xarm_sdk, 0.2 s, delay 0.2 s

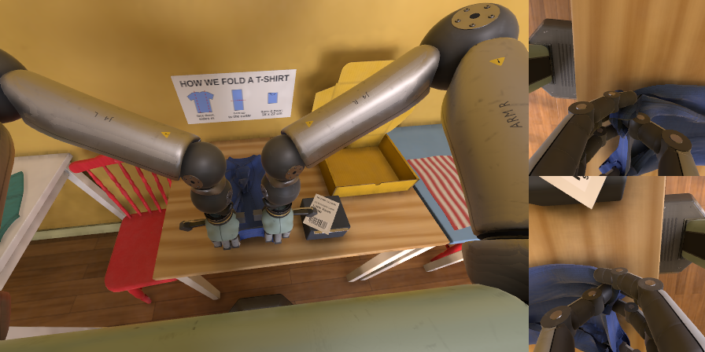R 348 -60 65, 0 1 -100, -100 -2 0, 4, tips 0 -13 143, 23 -15 139, 0 9 147, -23 -3 145. L 343 71 66, 0 0 -100, 100 1 0, 1, tips 0 12 143, 23 12 140, 0 -7 148, -23 0 145. Base. Head -6 53. Camera 129 -7 624, 60 -6 -80, -10 -99 0
right.set_servo_cartesian([347.5, -59.7, 65.3, 179.9, 0.5, -88.9])
right.set_gripper_position(30)
right.move_thumb(0.0, -12.9, 142.9)
right.move_index(23.0, -14.7, 138.9)
right.move_middle(0.0, 9.2, 147.1)
right.move_ring(-23.0, -2.6, 144.9)
left.set_servo_cartesian([343.0, 71.2, 65.7, -179.9, -0.1, 90.6])
left.set_gripper_position(8)
left.move_thumb(0.0, 11.5, 142.8)
left.move_index(23.0, 11.9, 140.4)
left.move_middle(0.0, -7.4, 148.1)
left.move_ring(-23.0, 0.1, 144.7)
base.move(0.0, 0.0, 0.0)
head.move(-5.8, 52.6)

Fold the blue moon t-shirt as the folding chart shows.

right.set_servo_cartesian([376.8, -59.4, 112.4, 179.9, 0.4, -89.0])
right.set_gripper_position(0)
right.move_thumb(0.0, 11.0, 128.6)
right.move_index(23.0, -15.4, 138.3)
right.move_middle(0.0, -10.8, 138.1)
right.move_ring(-23.0, -15.1, 138.0)
left.set_servo_cartesian([372.2, 71.9, 111.8, -179.8, -0.2, 90.6])
left.set_gripper_position(1)
left.move_thumb(0.0, -12.8, 128.1)
left.move_index(23.0, 14.8, 138.6)
left.move_middle(0.0, 13.4, 137.5)
left.move_ring(-23.0, 12.4, 138.1)
base.move(0.0, 0.1, 0.0)
head.move(-5.7, 52.6)
